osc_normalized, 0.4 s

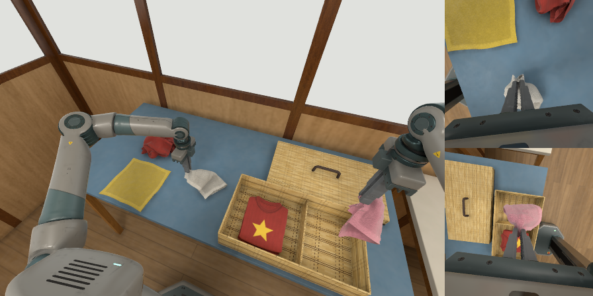R 528 -448 1172, 0 0 -100, -100 0 0, 9. L 609 186 883, 0 0 -100, 100 1 0, 8. Base. Camera 117 -190 1658, 64 26 -72, 38 -92 1

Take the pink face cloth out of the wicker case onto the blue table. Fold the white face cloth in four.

[0.000, 0.002, 0.001, 0.000, 0.000, 0.000, 0.92, -0.001, 0.287, -0.268, 0.000, 0.000, 0.000, 0.92, 0.000, 0.000, 0.000]
